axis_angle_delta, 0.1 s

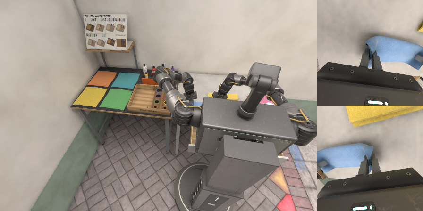R 558 26 831, -3 22 -97, 13 -97 -22, 9. L 530 223 827, 3 -23 -97, 13 -96 23, 9. Base. Camera -435 239 1855, 64 20 -74, 23 -97 -6

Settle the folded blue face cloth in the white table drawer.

right position: -0.4 -0.4 0.8; rotation: -0.04 0.30 0.95 0.3; gripper: 0.5
left position: -0.3 -0.3 1.1; rotation: 0.54 0.77 0.33 0.2; gripper: 0.5
